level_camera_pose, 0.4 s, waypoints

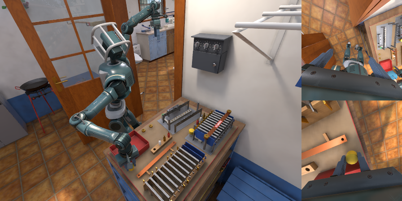R -175 725 432, 0 100 0, -83 0 -56, 34. L 29 235 1233, 0 100 0, 14 0 -99, 110. Base. Camera 1683, -5 57 82, 100 9 0
R456681358500600500417500444034 L507559558500600500514500401110 B500500500

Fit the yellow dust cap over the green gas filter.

R465670375500600500418500443000
